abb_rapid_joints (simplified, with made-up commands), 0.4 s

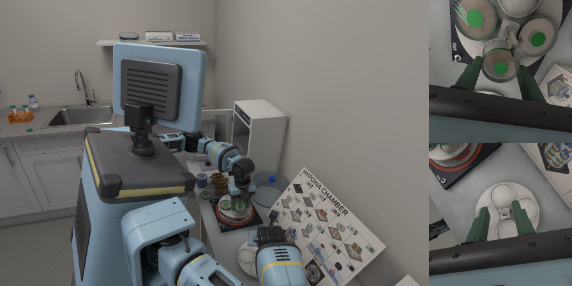R joints 104 79 -101 136 -108 45 12, 395 -239 112, 37 45 -81, 76 -65 -2, 38. L joints 101 7 -90 88 82 -88 -25, 454 -36 91, 0 -2 -100, 96 -27 1, 58. Torso joints 466. Base. Camera -72 -628 850, 47 74 -49, 85 -53 2
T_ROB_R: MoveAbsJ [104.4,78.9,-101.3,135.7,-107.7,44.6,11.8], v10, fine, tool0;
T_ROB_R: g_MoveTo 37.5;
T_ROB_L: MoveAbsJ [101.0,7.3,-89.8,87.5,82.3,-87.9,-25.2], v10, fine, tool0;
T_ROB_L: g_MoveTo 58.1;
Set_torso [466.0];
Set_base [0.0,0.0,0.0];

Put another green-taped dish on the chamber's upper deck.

T_ROB_L: MoveAbsJ [99.2,8.1,-90.9,88.3,80.7,-86.6,-24.9], v50, fine, tool0;
T_ROB_L: g_MoveTo 53.1;
